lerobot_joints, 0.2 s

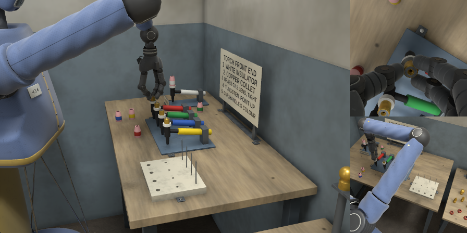R joints 115 2 -95 109 -78 22 154, 554 213 139, 0 0 -100, 72 69 0, 10, tips 0 -17 177, 15 15 178, -15 14 178. Torso joints 538. Base. Camera 731 -1221 611, -5 93 -37, 100 4 -2
{"j1.pos": 115.1, "j2.pos": 1.6, "j3.pos": -94.7, "j4.pos": 108.6, "j5.pos": -78.0, "j6.pos": 22.5, "j7.pos": 154.5, "grip.pos": 6, "thumb_x.pos": 0.0, "thumb_y.pos": -17.4, "thumb_z.pos": 176.8, "index_x.pos": 15.2, "index_y.pos": 15.1, "index_z.pos": 178.1, "middle_x.pos": -15.2, "middle_y.pos": 14.1, "middle_z.pos": 177.7, "t1.pos": 538.2, "forward.pos": 0.0, "left.pos": 0.0, "turn_left.pos": 0.0}

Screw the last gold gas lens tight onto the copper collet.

{"j1.pos": 116.2, "j2.pos": 1.6, "j3.pos": -95.9, "j4.pos": 108.8, "j5.pos": -76.4, "j6.pos": 23.1, "j7.pos": 139.2, "grip.pos": 10, "thumb_x.pos": 0.0, "thumb_y.pos": -20.8, "thumb_z.pos": 176.8, "index_x.pos": 15.2, "index_y.pos": 18.6, "index_z.pos": 178.0, "middle_x.pos": -15.2, "middle_y.pos": 17.5, "middle_z.pos": 177.6, "t1.pos": 538.9, "forward.pos": 0.0, "left.pos": 0.0, "turn_left.pos": 0.0}
